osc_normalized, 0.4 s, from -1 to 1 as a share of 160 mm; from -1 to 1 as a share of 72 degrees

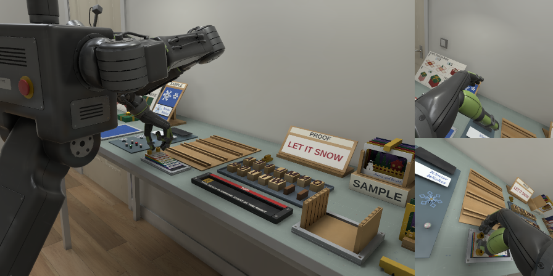R 372 -40 866, 0 -1 -100, 81 -59 0, 19, tips 15 29 124, 23 64 125, 6 64 126, -10 41 66, -22 39 59. L 495 151 1175, 51 -70 -51, -86 -43 -26, 96, tips 15 12 123, 21 -106 124, 4 -106 125, -13 -107 122, -28 -104 102. Base. Camera -461 -714 1229, 83 48 -30, 51 -86 4

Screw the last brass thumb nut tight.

[0.000, 0.000, 0.000, 0.000, 0.000, 0.011, 0.78, -0.001, 0.030, 0.000, 0.001, -0.033, -0.003, 0.006, -0.031, 0.000, 0.000, 0.000, 0.000, 0.000, 0.000, 0.000, 0.000, 0.000, 0.000, 0.000, 0.000, 0.000, -1.00, 0.000, 0.000, 0.000, 0.000, 0.000, 0.000, 0.000, 0.000, 0.000, 0.000, 0.000, 0.000, 0.000, 0.000, 0.000, 0.000, 0.000, 0.000]
